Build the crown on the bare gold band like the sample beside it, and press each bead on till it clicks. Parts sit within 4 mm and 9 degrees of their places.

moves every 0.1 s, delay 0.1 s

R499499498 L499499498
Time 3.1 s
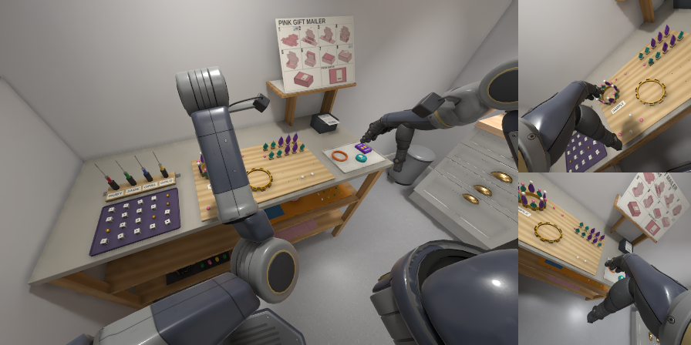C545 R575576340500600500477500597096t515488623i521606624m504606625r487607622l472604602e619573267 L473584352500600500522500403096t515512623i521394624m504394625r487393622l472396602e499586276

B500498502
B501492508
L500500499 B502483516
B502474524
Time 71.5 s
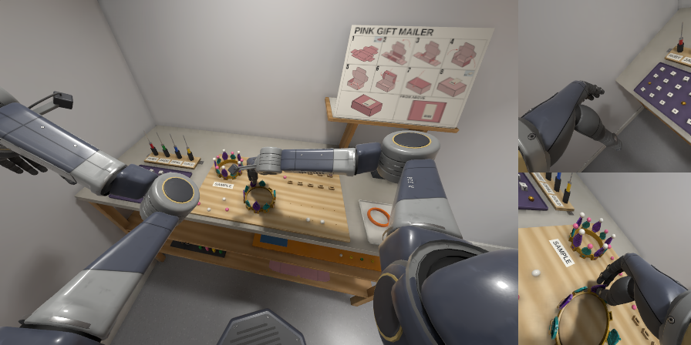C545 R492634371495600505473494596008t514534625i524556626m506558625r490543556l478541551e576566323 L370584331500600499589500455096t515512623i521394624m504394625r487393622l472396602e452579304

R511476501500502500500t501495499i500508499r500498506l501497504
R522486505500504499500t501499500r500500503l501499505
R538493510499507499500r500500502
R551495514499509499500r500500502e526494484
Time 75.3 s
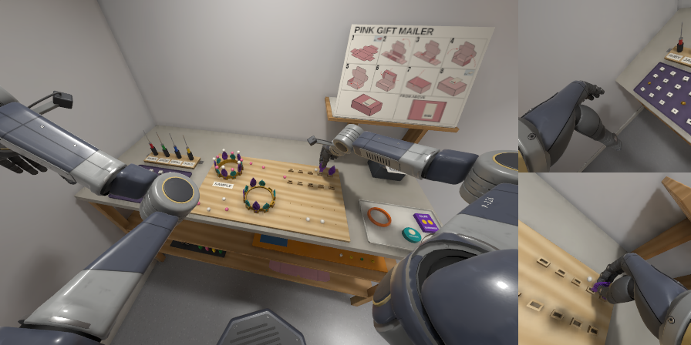C545 R566632390500600500517500599000t515540624i523554625m506554625r490541562l479540556e605561300 L370584331500600499589500454096t515512623i521394624m504394625r487393622l472396602e452579304

R451485462501472501500e508493488
R446488458502469501500r500501497l500501498e506495490
R444491457501468502500e503499495
R443495456501467502500e499504501
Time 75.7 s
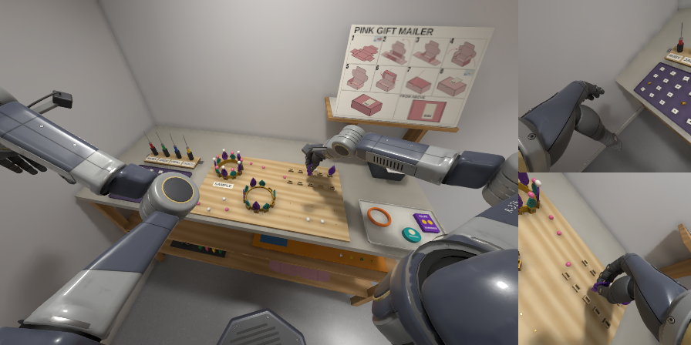C545 R547625376499600502479497598000t515540624i524554625m506554625r490541559l479540554e608557295 L370583331500600499589500454096t515512623i521394624m504394625r487393622l472396602e452579304

R443498457501467502500r500501498l500501498e498507505
R444505458500468502500e495512511
R448510461500470502500e489516517
R462515471500478502500m499492496r499501499e491517514
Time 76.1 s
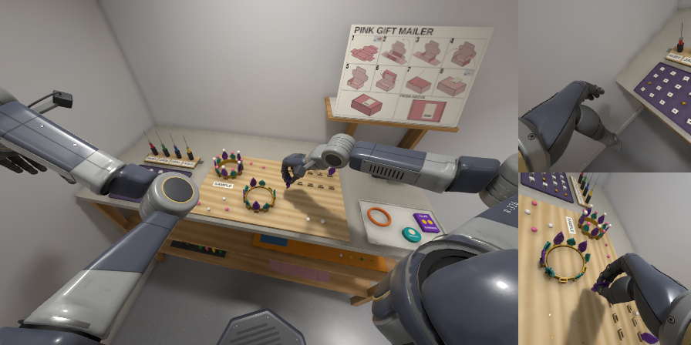C545 R522625358495600502435495576000t515540624i524554625m506554625r490542557l478542551e607560296 L370584331500600499589500455096t515512623i521394624m504394625r487393622l472396602e452579304

R477518482500487501500
R489512491500494501500
R497504496
hold
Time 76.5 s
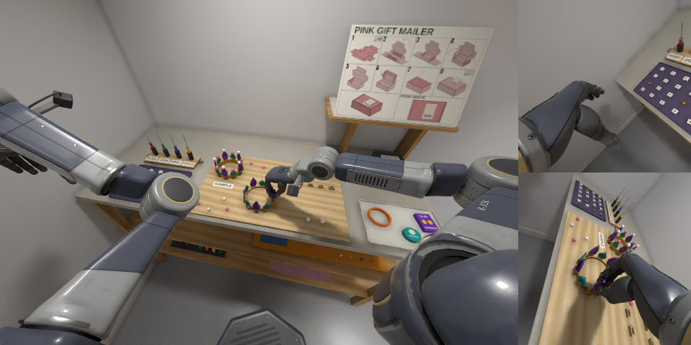C545 R511631350493600501419494559000t515540624i524554625m505553625r490543556l478542551e605566300 L370584331500600499589500454096t515512623i521394624m504394625r487393622l472396602e452579304

hold
R500500499500499500500
R500502499501494499500
R500504499503489498500
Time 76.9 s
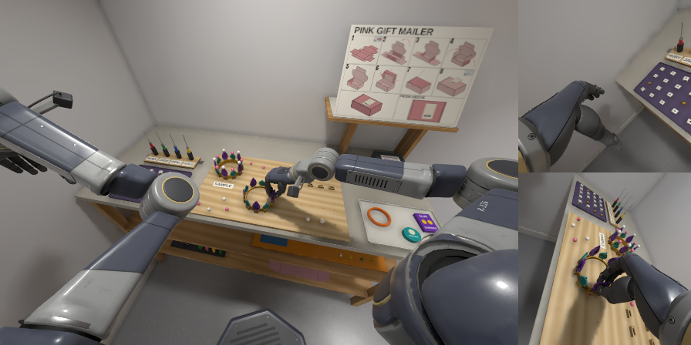C545 R511632349493600501419494558000t515540624i524554625m505553625r490543556l478542551e605566300 L370584331500600499589500455096t515512623i521394624m504394625r487393622l472396602e452579304

R500504499502491499500
R500505498501496500500
R500505498
R500505499
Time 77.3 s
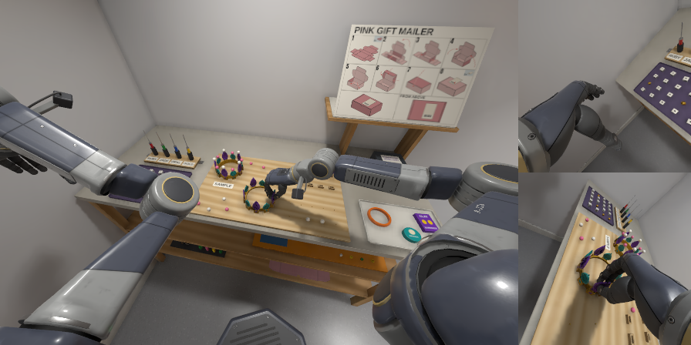C545 R511634349494600503413494548000t515540624i524554625m505553625r490543556l478542551e605569300 L370584331500600499589500454096t515512623i521394624m504394625r487393622l472396602e452579304

R500505499
R500505499
R500503499e497499503
hold
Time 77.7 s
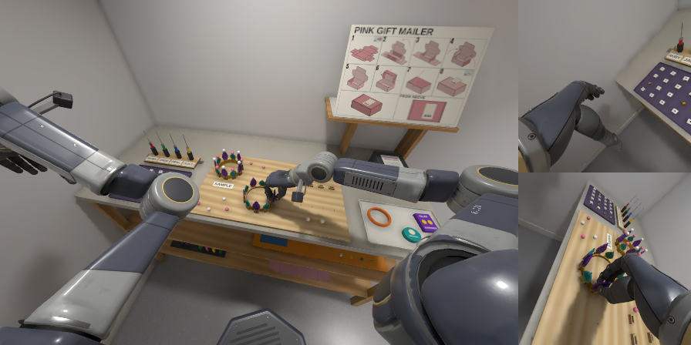C545 R511636349494600503413493548000t515540624i524554625m505553625r490543556l478542551e605571300 L370584331500600499589500454096t515512623i521394624m504394625r487393622l472396602e452579304

hold
hold
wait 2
R499500498
hold
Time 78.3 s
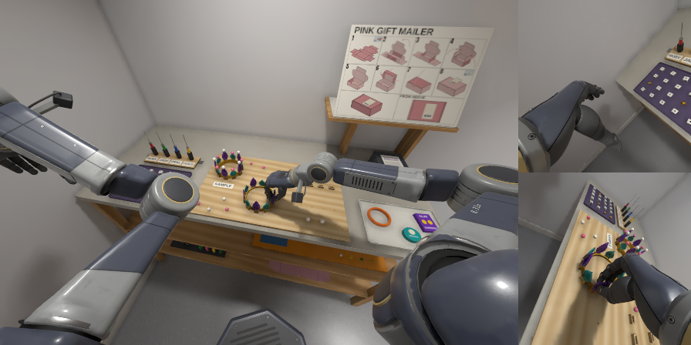C545 R511637349494600503413493548000t515540624i524554625m505553625r490543556l478542551e604570301 L370584331500600499589500454096t515512623i521394624m504394625r487393622l472396602e452579304

hold
R500500499t501514495m500493497
R500501499t501506498i499497499m500497499
Rt500499500i500501500m500501500
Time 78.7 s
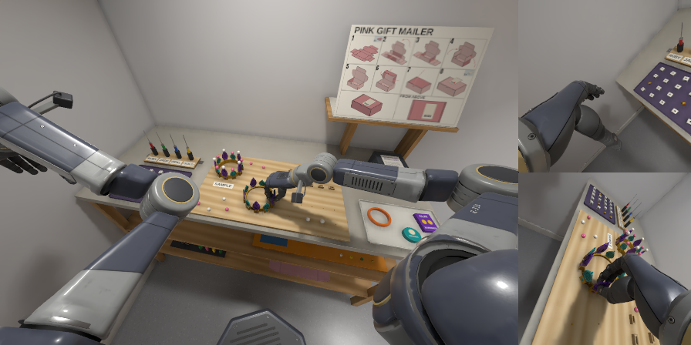C545 R511637349494600503413493548000t515540624i524554625m506554625r490543556l478542551e604570301 L370584331500600499589500454096t515512623i521394624m504394625r487393622l472396602e452579304

Rt500498500i500502500m500502500
R499494499t500497500i500503500m500503500
R499486498t500497500i500504500m500504500
R500477498t500491500i500509500m500509500r500498502l500499501
